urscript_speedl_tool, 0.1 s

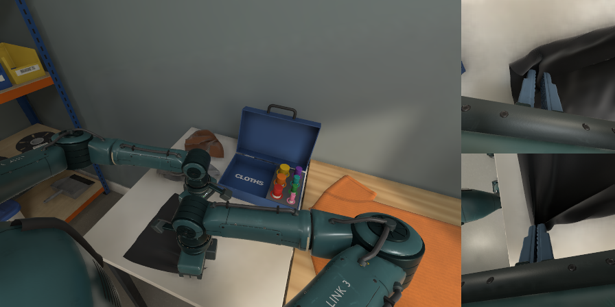R -52 563 242, 0 100 0, 11 0 99, 2. L -67 591 415, 0 100 1, -58 0 -81, 11. Base. Camera 605, 3 64 77, 100 -5 0

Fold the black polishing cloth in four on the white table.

speedl(in_tool([0.000, 0.000, 0.000, 0.00, 0.00, 0.00]), a=5) # right
rq_move(247) # right
speedl(in_tool([0.000, 0.000, 0.000, 0.00, 0.00, 0.00]), a=5) # left
rq_move(235) # left
set_base([0.000, 0.000, 0.00])
